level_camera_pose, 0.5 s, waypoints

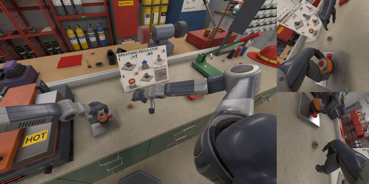R 7 586 454, 6 92 38, -98 -1 18, 36, tips 15 12 125, 15 81 125, 6 44 74, -10 40 66, -21 39 60. L -219 573 329, 0 100 0, -49 0 -87, 53, tips 14 -13 124, 23 -81 125, 6 -81 126, -10 -42 56, -22 -42 51. Base. Head -22 47. Camera 653, 0 73 68, 100 0 0
R502647364506592538402499518036t500500500i500500500m500500500r500500500l500500500 L445643332500600500451500413053t500500500i500500500m500500500r500500500l500500500 B500500500 E500500

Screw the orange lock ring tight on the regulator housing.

R502646363506592538402499518036l500500499 L445643332500600500421500438038t502479497i499513498m500513498l501501500
